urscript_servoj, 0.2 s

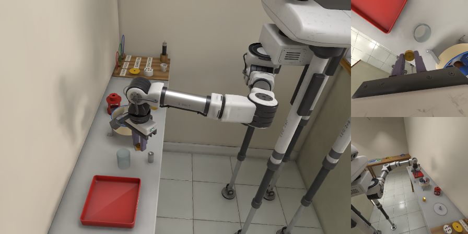R joints -76 101 87 88 79 93 -58, 715 288 110, 0 -1 -100, 71 -70 1, 25. Torso joints 576. Camera 684 981 801, -9 -77 -63, -100 6 7
servoj([-1.3348, 1.7609, 1.5165, 1.5443, 1.3713, 1.6259, -1.0174])
rq_move(197)
set_torso([0.576])

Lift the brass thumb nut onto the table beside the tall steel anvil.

servoj([-1.3716, 1.7078, 1.5496, 1.5482, 1.4269, 1.5863, -0.8018])
rq_move(218)
